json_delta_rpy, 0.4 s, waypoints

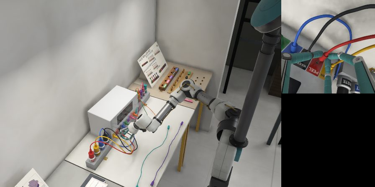R 720 -135 918, 59 -1 -81, 1 100 0, 6, tips 0 -20 198, 3 2 199, -4 2 200. Base. Camera 20 981 2341, 35 -70 -62, -90 -44 0

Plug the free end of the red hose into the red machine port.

{"arm": {"position": {"x": 22.8, "y": -2.0, "z": 1.3}, "rotation": {"roll": 4.5, "pitch": -0.6, "yaw": 0.0}, "grip": 0.15, "thumb": {"thumb_x": 0.0, "thumb_y": 19.6, "thumb_z": -6.6}, "index": {"index_x": -28.8, "index_y": -16.3, "index_z": -15.9}, "middle": {"middle_x": 29.0, "middle_y": -16.2, "middle_z": -16.0}}}
